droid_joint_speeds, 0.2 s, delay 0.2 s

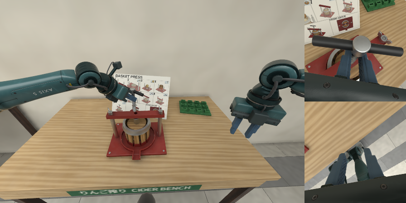R joints 131 72 -122 120 -76 92 71, 366 -323 249, 0 -1 -100, -45 -89 1, 34. L joints 96 44 -88 106 -99 52 22, 545 70 286, 49 -50 -71, -71 -71 0, 15. Torso joints 407. Base. Head -2 34. Camera 118 -3 553, 83 -3 -56, -4 -100 0

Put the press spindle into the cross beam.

[0.00, 0.00, 0.00, 0.00, 0.00, 0.00, 0.00, 0.69, -0.05, 0.01, -0.01, 0.03, -0.09, -0.08, 0.04, 1.00, 0.000, 0.000, 0.000, 0.00, 0.00, 0.00]
